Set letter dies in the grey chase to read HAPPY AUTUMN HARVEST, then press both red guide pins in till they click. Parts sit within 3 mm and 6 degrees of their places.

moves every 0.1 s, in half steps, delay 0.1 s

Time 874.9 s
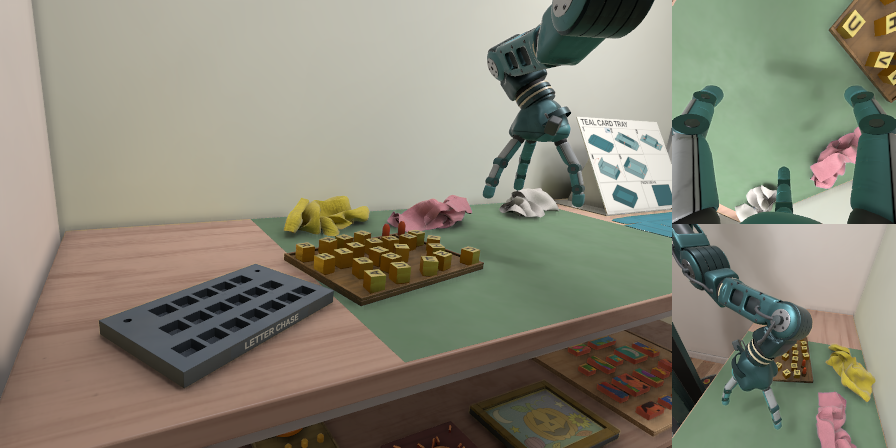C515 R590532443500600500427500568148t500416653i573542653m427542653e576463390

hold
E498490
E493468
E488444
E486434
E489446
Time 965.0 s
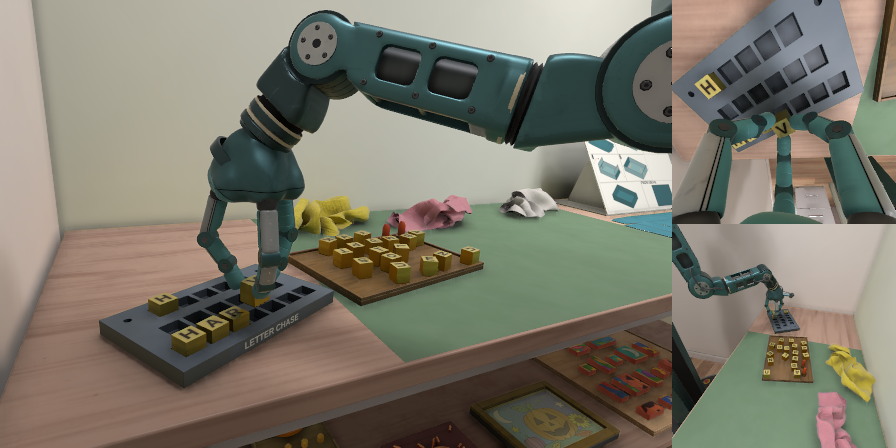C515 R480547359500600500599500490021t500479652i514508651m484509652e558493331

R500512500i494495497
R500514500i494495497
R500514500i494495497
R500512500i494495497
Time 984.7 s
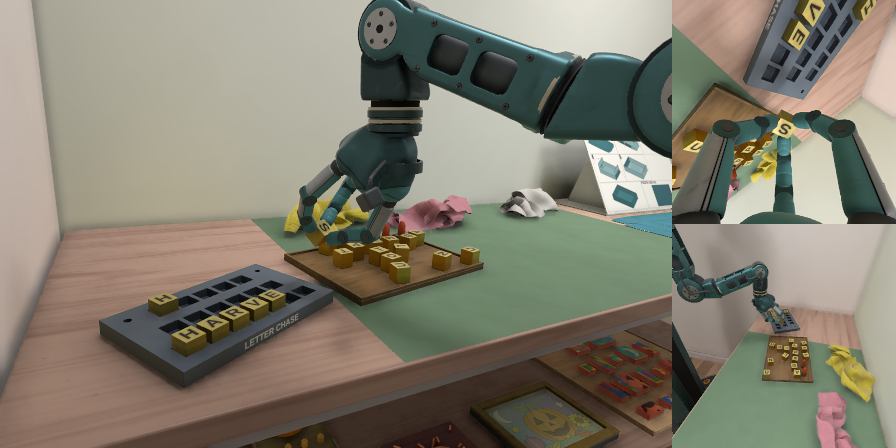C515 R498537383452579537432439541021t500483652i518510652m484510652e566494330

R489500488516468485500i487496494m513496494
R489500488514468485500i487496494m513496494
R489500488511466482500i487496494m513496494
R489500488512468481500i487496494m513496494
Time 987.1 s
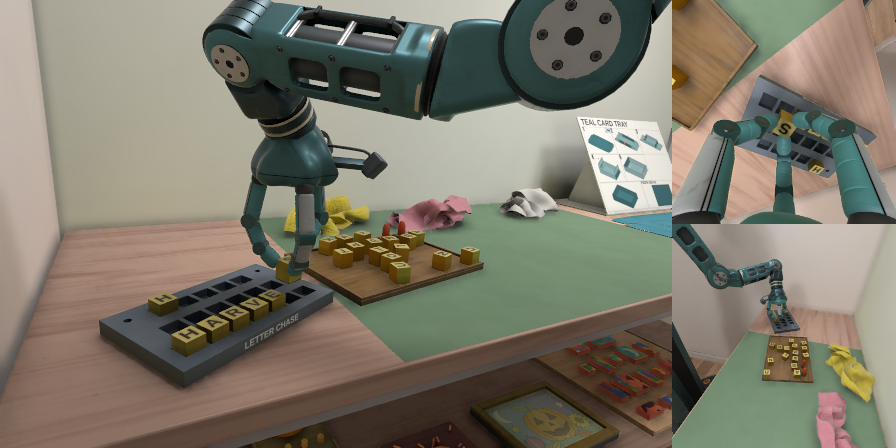C515 R488545372499600501440500420021t500483652i518510652m484509652e541487335

R500508500i486496494m514497494
R501506499500500500500i486496494m514497494
Ri486496494m514497494
Ri486496494m514497494
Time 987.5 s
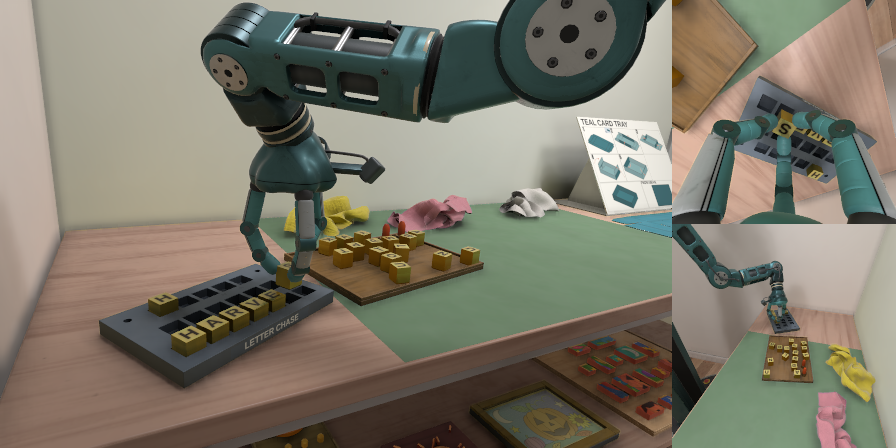C515 R488546371500600500441500419021t500483652i518510652m484509652e540487335

Rt500503499i486496494m514497494
Ri486496494m514497494
R500500500i486497494m514497494
R500506500t500503498i486497494m514497494
R500510500i486497494m514497494
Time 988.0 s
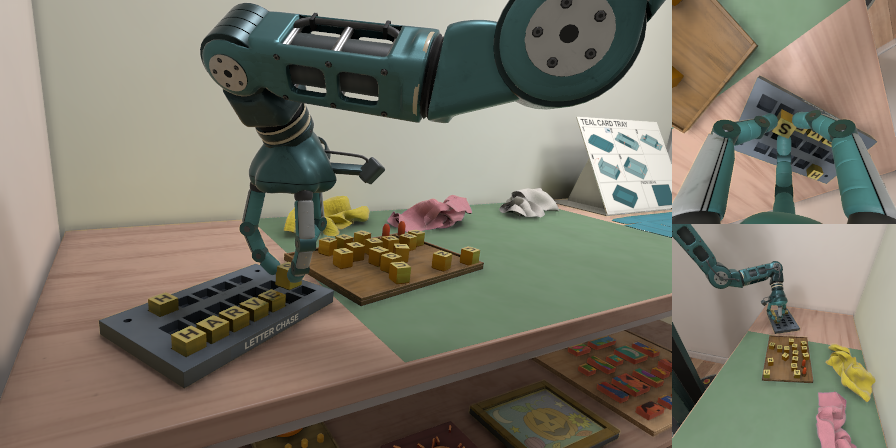C515 R488546371500600500441500419021t500483652i518510652m484509652e540487335

R501514501i486497494m514497494
R501514501i486497494m514497494
R500512500i486497494m514497494
R500508500i486497494m514497494
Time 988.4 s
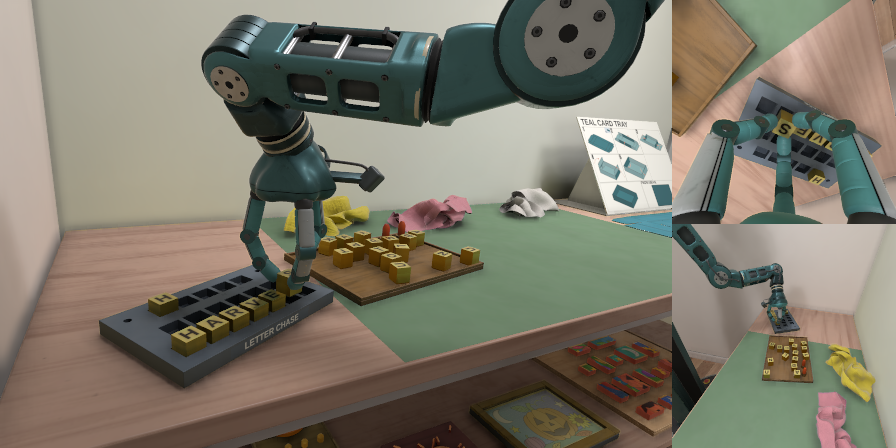C515 R488549372500600500441500419021t500483652i518510652m484509652e540486335

R500508500i486497494m514497494
R500508500i486497494m514497494
R500510500i486497494m514497494
R500510500t500503499i486497494m514497494
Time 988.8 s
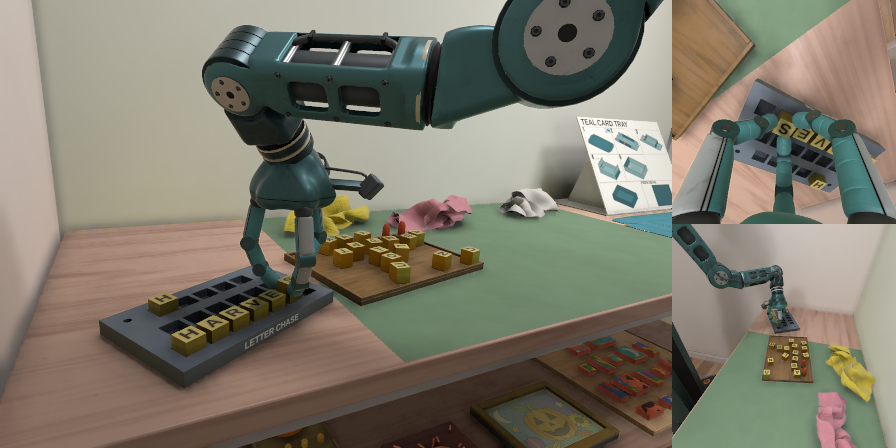C515 R488551372500600500441500419021t500483652i518510652m484509652e540486336

R500508500i486497494m514497494
R500506500i486497494m514497494
Ri486497494m514497494
Ri486497494m514497494
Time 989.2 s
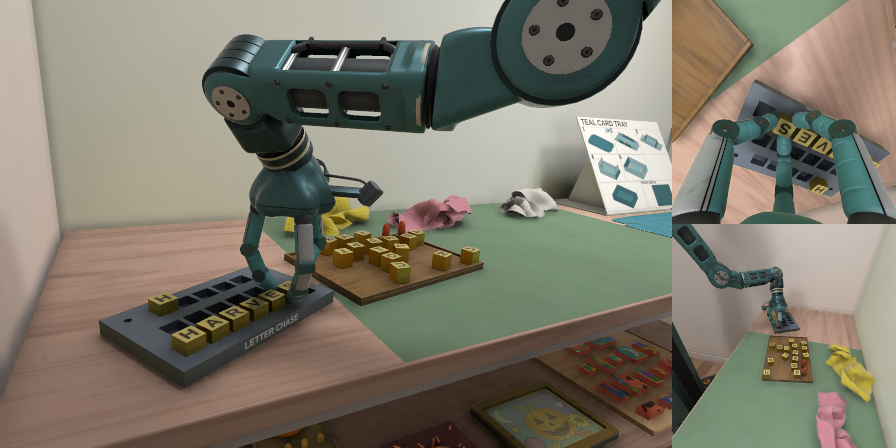C515 R488553372500600500441500419021t500482652i518510652m484509652e539486336

Ri486497494m514497494
Ri486497494m514497494
Rt500502499i489498496m511498496
Rt500501500i496499499m504499499
Rt500499500i501500500m499500500
Ri501501500m499501500
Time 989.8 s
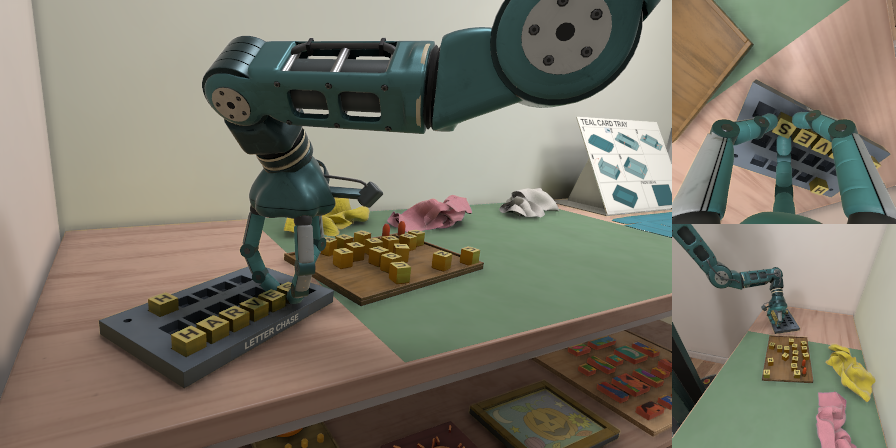C515 R488553372500600500441500419022t500482652i518510652m483510653e539486336

Rt500498500i501501500m499501500
Rt500497500i502501499m498501499
hold
hold
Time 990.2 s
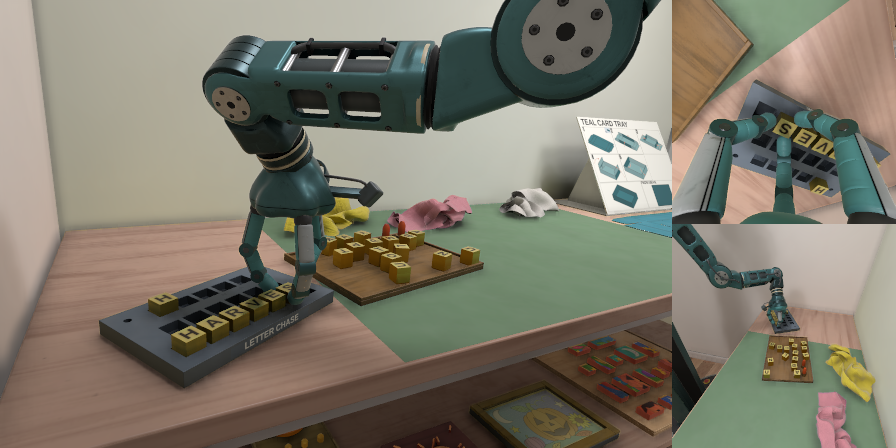C515 R488553372500600500441500419027t500480652i520512652m481511653e539486336

R500498500t500499500i499500500
R500484500t500498500
R503466503499498499500t500497500i500500501m499501500
R516454521499496499500
R532450541500494500500
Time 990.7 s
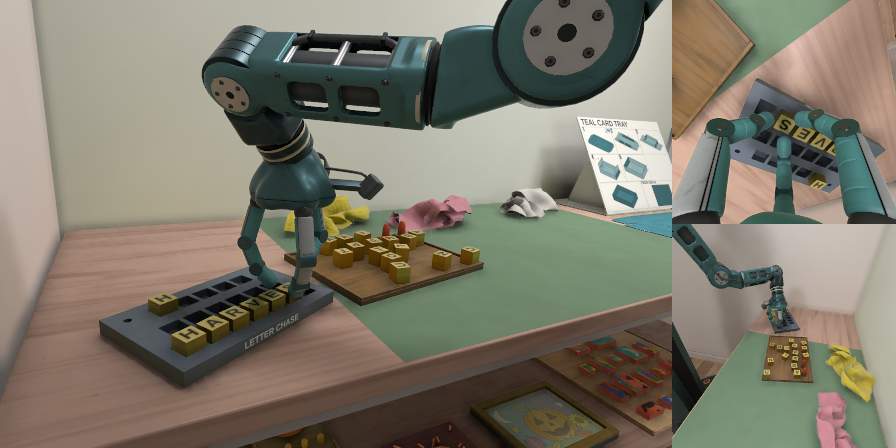C515 R488550372500600500441500419030t500477652i520512652m480512652e540486336

R549460563500490500500
R560472578500488500500
R568484587500486500500
R566492588501486499500
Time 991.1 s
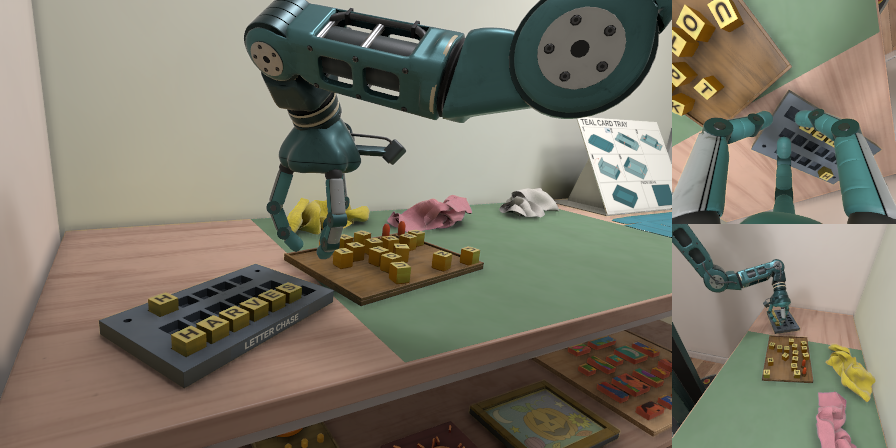C515 R497541383500600499447499415032t500476652i521512653m479512652e546488338

R566498588501486499500
R566500588501486499500
R568500587501486501500
R566498588501486501500
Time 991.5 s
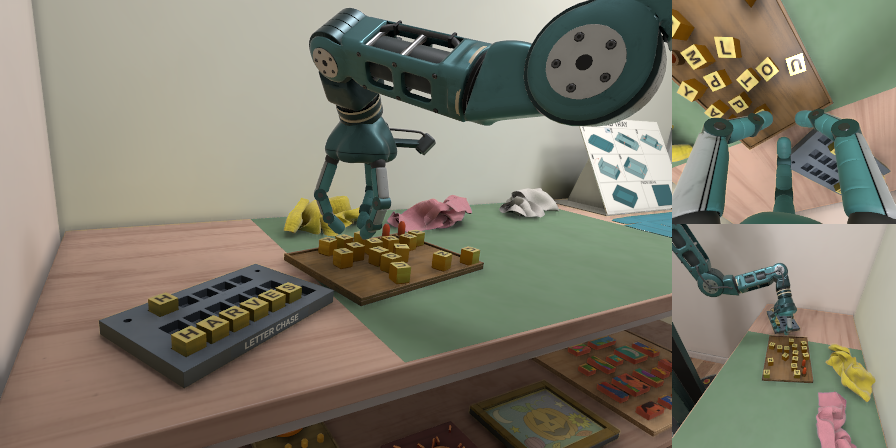C515 R511541402500600499456499410032t500476652i521512653m479512652e552490343

R568500587501486499500
R566500588501486499500
R566502588503486500500
R566504588501486501500
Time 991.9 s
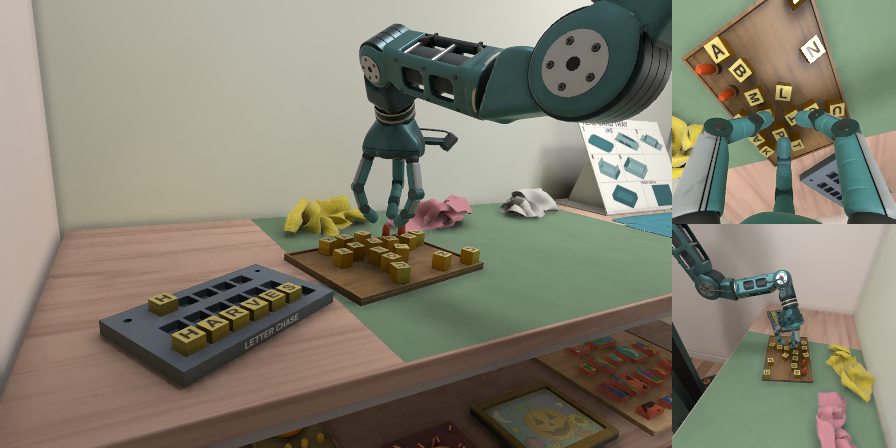C515 R525541420500600499465499406032t500476652i521512653m479512652e556489350

R564508583500488500500
R558512577501488499500
R542522556503492500500
R527532533
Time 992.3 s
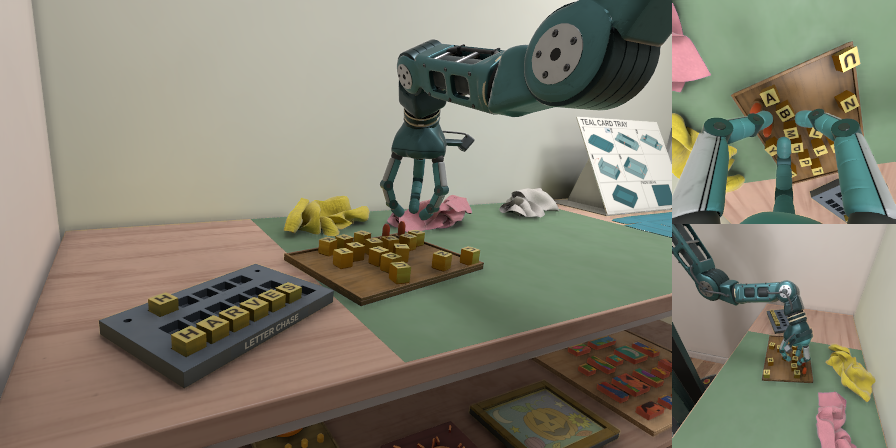C515 R538542437500600499474499403032t500476652i521512653m479512652e559485360

R512530513
R503520503
R499512501
hold
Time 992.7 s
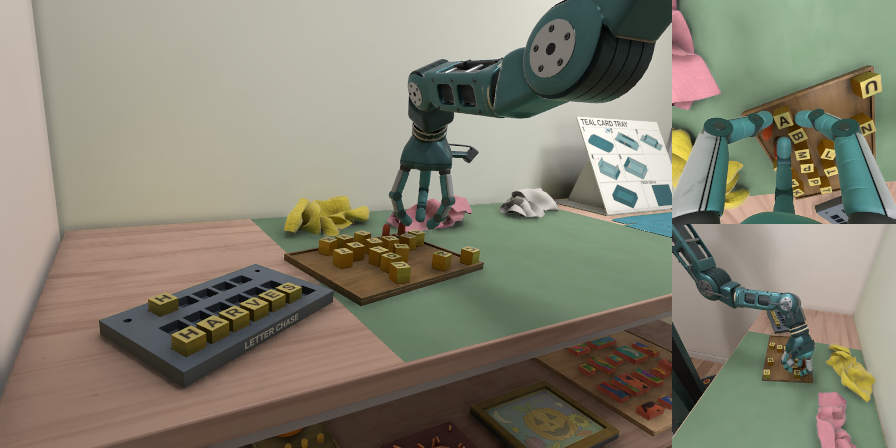C515 R542548442500600500475500403032t500476652i521512653m479512652e560484363

R500502500
hold
hold
R500506500500498500500
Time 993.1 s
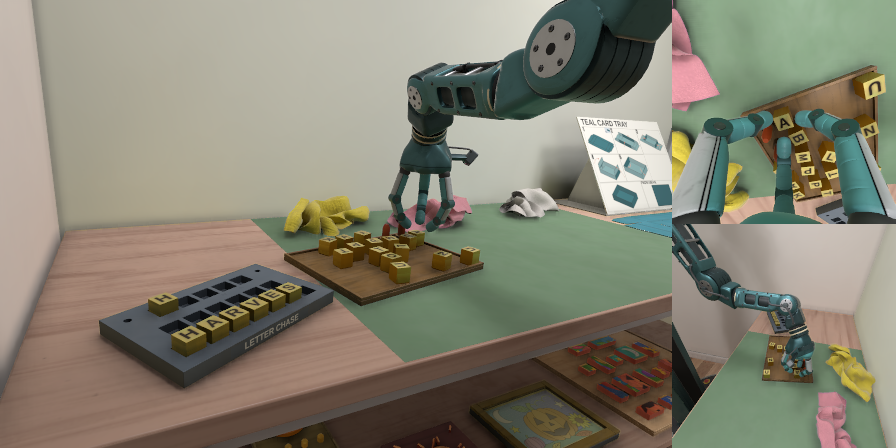C515 R542549442500600500475500403032t500476652i521512653m479512652e560484363

R499514499
R500518500499498499500
R500518500
R499514501
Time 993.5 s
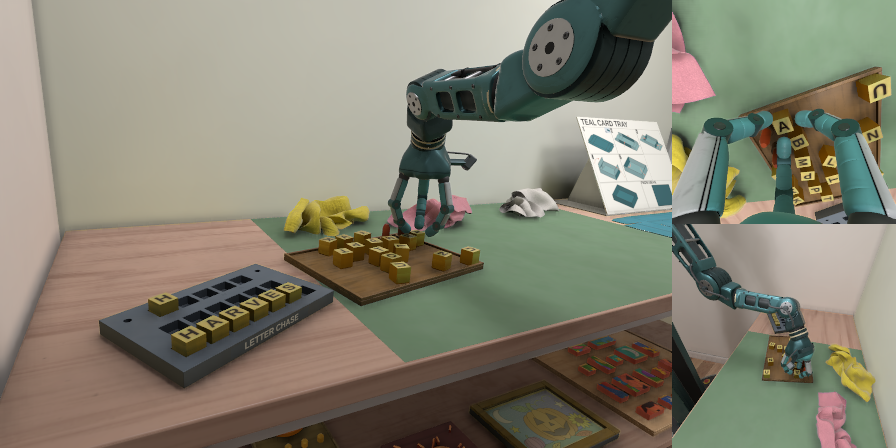C515 R541551442500600500477500403032t500476652i521512653m479512652e560483364

R499512499500502500500
R499506499500508500500m499500501
R500502500500514500500
R499500501
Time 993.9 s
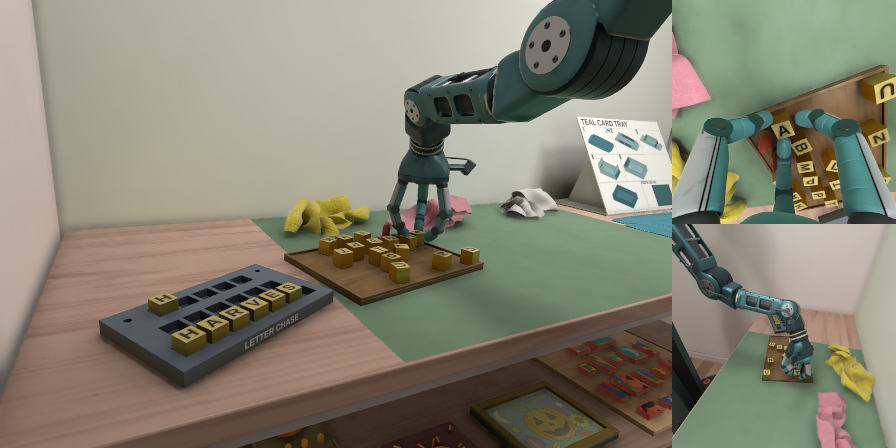C515 R541553442500600499473500404032t500476652i521512653m479512652e560483364

hold
R497500500500502500500
hold
R500500500
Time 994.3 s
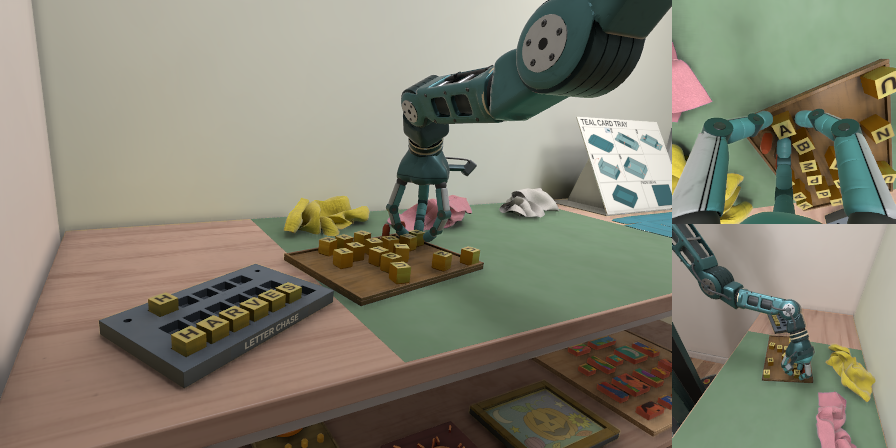C515 R541553442500600500469500405032t500476652i521512653m478512653e559482365

Rt500502501i497498500m503498500
Rt500504501i495497500m505497500
Rt500504500m505497499
Rt500506500i495497500m505497500
Rt500501499i495497499m501499499
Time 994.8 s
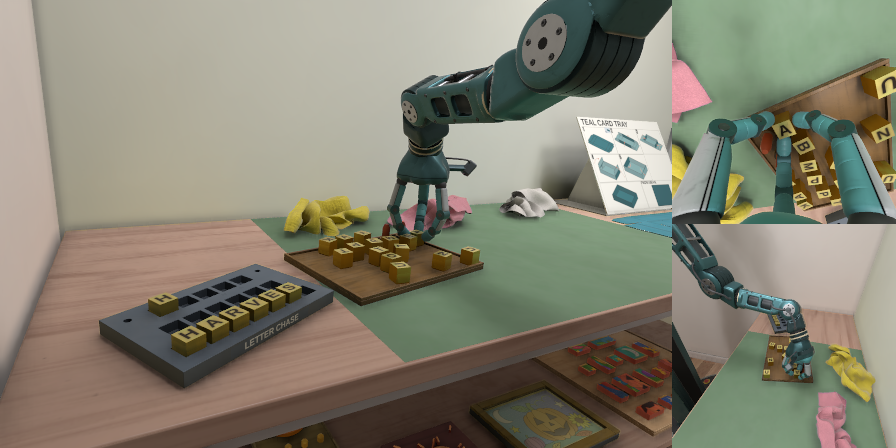C515 R541553442500600500469500405025t500478653i517510653m482511653e559482365

Rt500501499i498499499m502499499
Rt500505498i495497497m507496497
Rt500509497i492495496m511494495
Rt500508497
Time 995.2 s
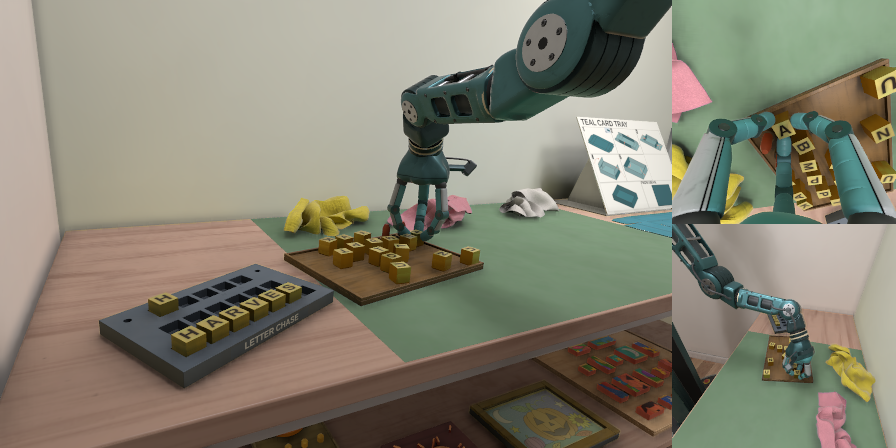C515 R541553442500600500469500405023t500479653i515509653m482511653e559482365

hold
Ri494496497
hold
hold
R499480499
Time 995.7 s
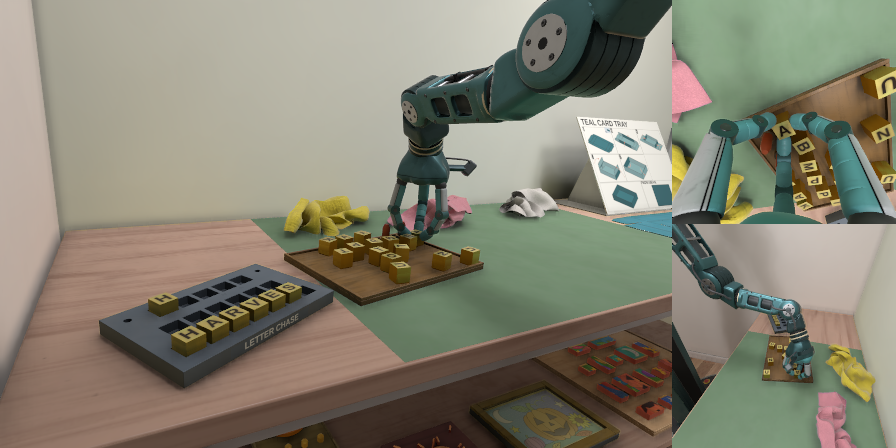C515 R541554442500600500469500405021t500480652i514508652m482510653e559482365

R499460499
R493438493501504501500
R487430485503510500500
R478446479504522502500t500507497i493496496m511493495
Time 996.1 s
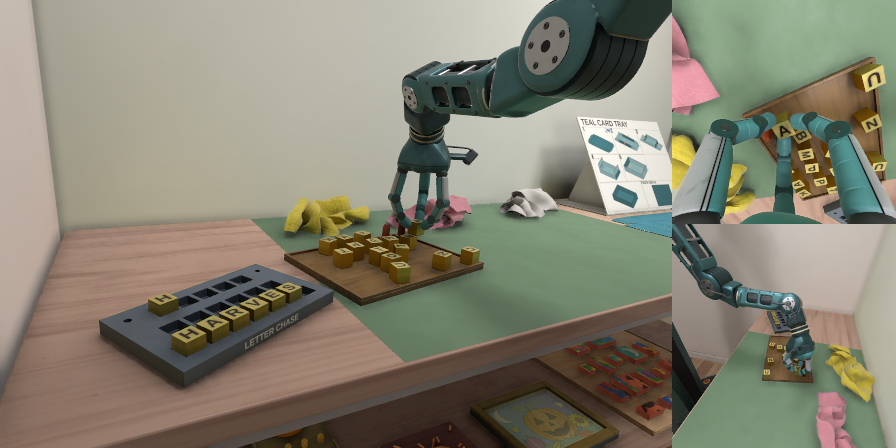C515 R541546441500600500468500405021t500480652i514508652m482510653e559483364

R473472476506534503500t500508497i491496496m512492494
R473488473507540505500t500509496i490495495m513492493
R476492476507540505500i491495495m513492493
R476494476507540505500m513491493
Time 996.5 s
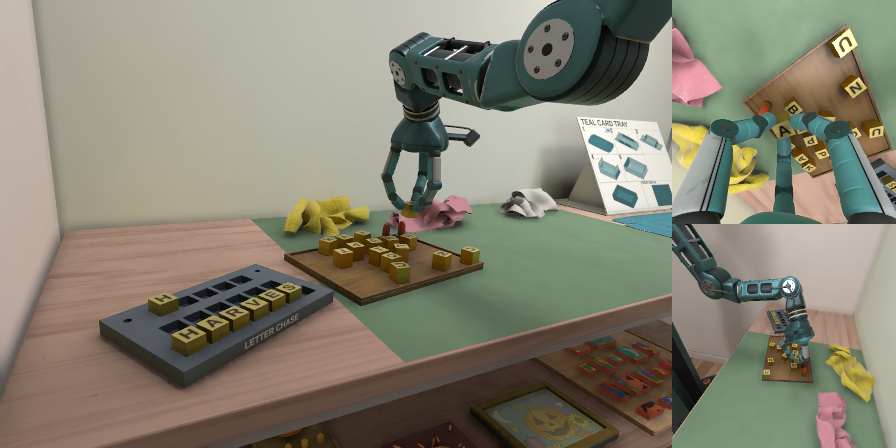C515 R535539437498600505449503414021t500480652i514508652m482510653e557485360

R474496477507540507500m512492494
R476496476508538509500
R476496476508538509500i491496496m512492494
R476498476507538510500i491496496m512491494
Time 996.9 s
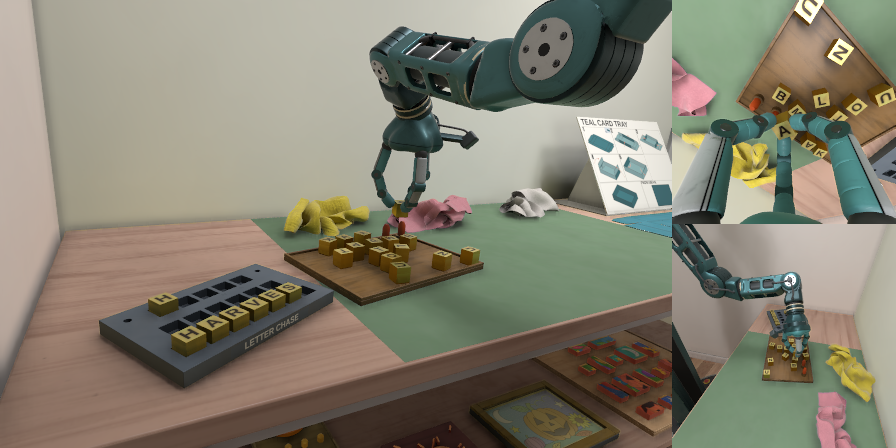C515 R530538432495599511427504432020t500481652i514508652m483510653e555485357

R476498476506538513500i491496496m512491494
R476498476506538513500i491496496m512491494
R476498476505538514500m512491493
R476498476505538514500m512491493
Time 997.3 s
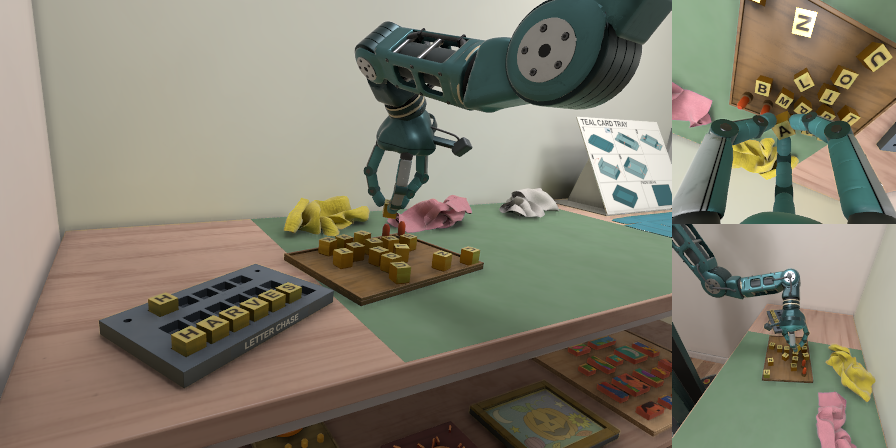C515 R525537427491598518411500454020t500481652i514508652m483510653e553486355

R476500476506536516500i491496495m512491493
R477500478505536517500i491496496m512491494
R477500478505536520500i491496496m512491494
R477498478505534520500i491496496m512491494
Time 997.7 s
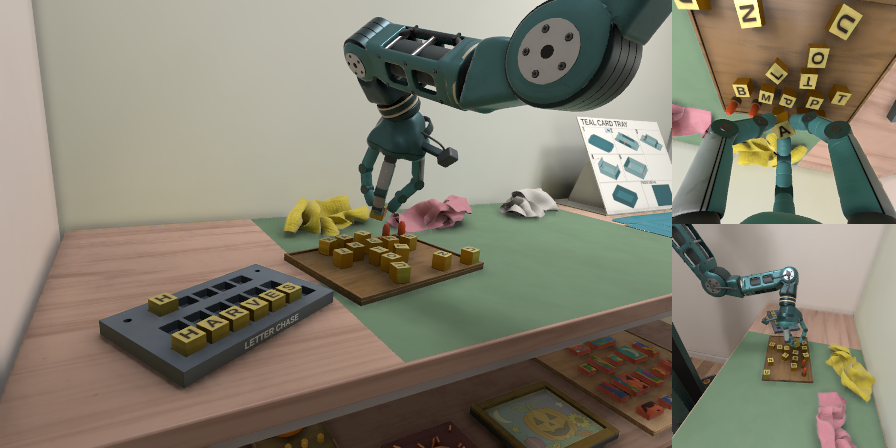C515 R520537423486596525403491479020t500481652i514508652m483510653e552486353

R479500476505534520500i491496496m512491493
R476500476503534521500i491496496m512491493
R476500476502534523500i491496496m512491493
R477498478500532524500i491496496m512491494
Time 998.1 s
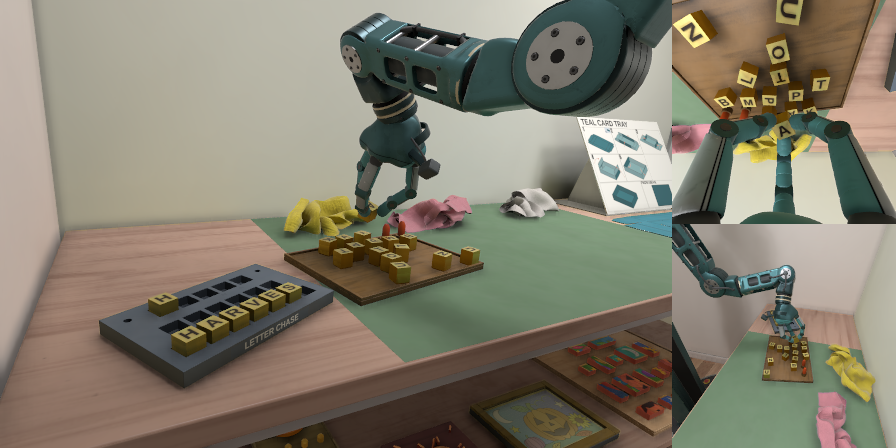C515 R515537418479592533403477503020t500481652i514508652m483510653e553488350

R480500478500532527500i491497496m512491494
R480500478500530527500i492497496m512491493
R478500479500530527500t499509496i492497496m512491493
R477500478497530527500t499509496i492497496m512490493
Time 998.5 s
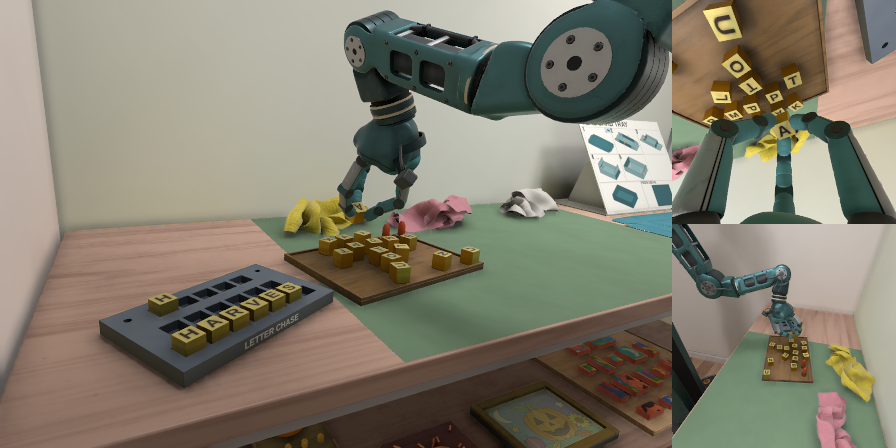C515 R510537414471587539412460525020t500481652i514508652m483510653e555489347

R477500478494530527500t499509496i492497496m512490493
R477500478490530525500t499509496i492497496m512490493
R477500478487530525500t499509496i492497496m512490493
R476498479486530523500t499509496i492497496m512490493
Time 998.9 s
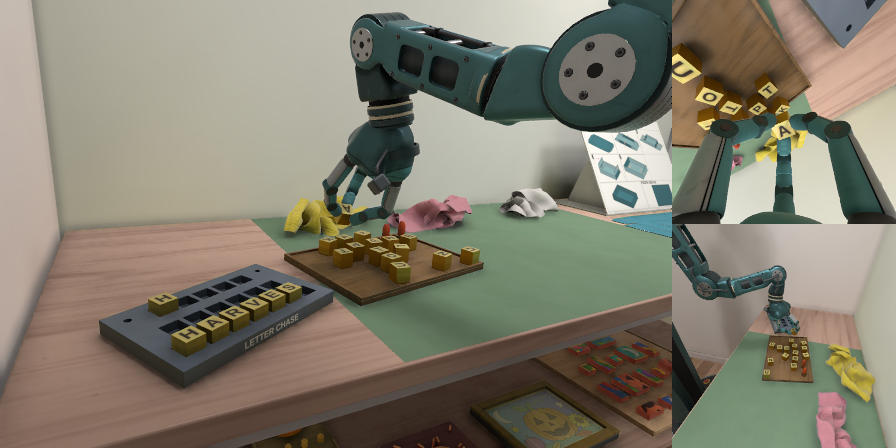C515 R505537409465583543428447544020t500481652i514508652m483510653e557491344

R476500479485530522500t499509496i492497496m512490493
R476500476482530522500t499509496i492497496m512490493
R476500476481530520500t499509496i492497497m512490493
R476498479478530517500t499509496i492497497m512490493
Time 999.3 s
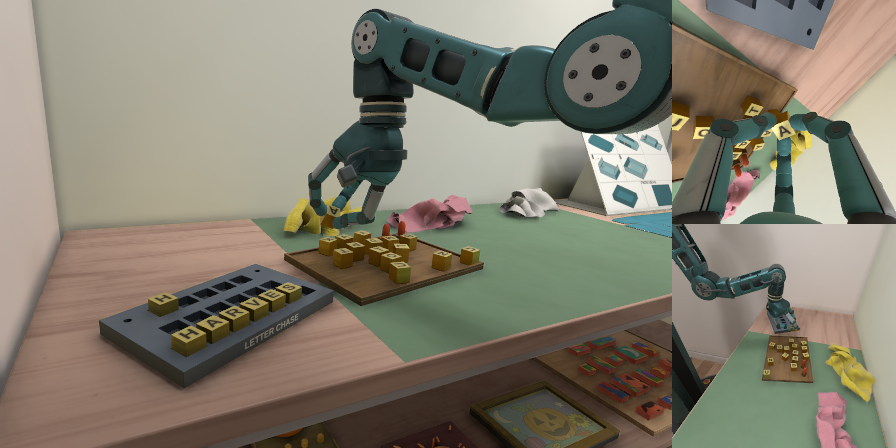C515 R500537404461582542449443564020t500481652i514508652m483510653e557491343

R476498479478530514500t499509496i492497497m512490493
R477498480475530511500t499509496i492497496m512490493
R476498479474528510500t499509496i492497496m512490493
R477498480474528507500t499509496i492497496m512490493
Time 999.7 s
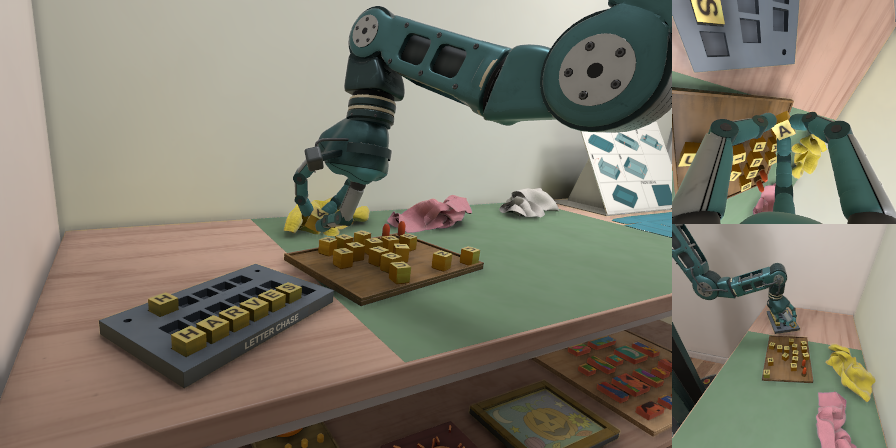C515 R495537400461584538471450582020t500481652i514508652m483510653e556490344

R476500479474530504500t499509496i493498497m512490493
R476498479473532503500t499509496i493498497m512490493
R476498479474532502500t499509496i493498497m512490493
R477500480476532500500t499509496i493498497m512490493
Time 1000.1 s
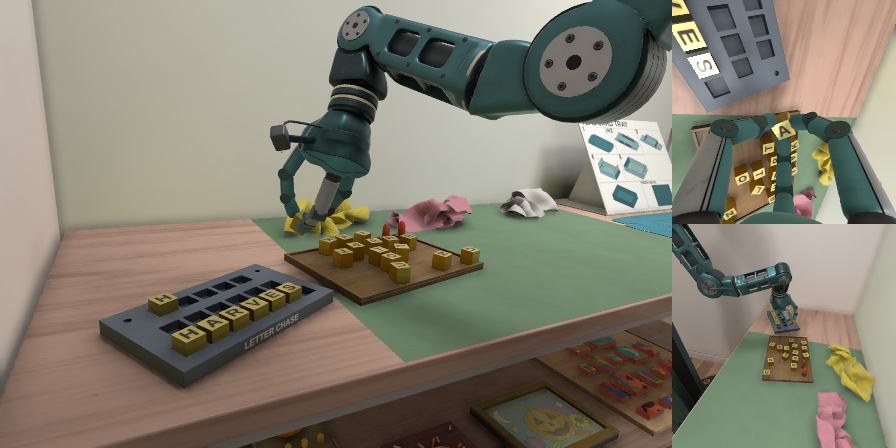C515 R490537395466589530492466594020t500481652i514508652m483510653e553489347

R476498479477532502500t499509496i493498497m512490493
R476498479477534502500t499509496i493498497m512490493
R476498479479536500500t499509496i493498497m512490493
R476498479482536500500t499509496i493498497m512490493
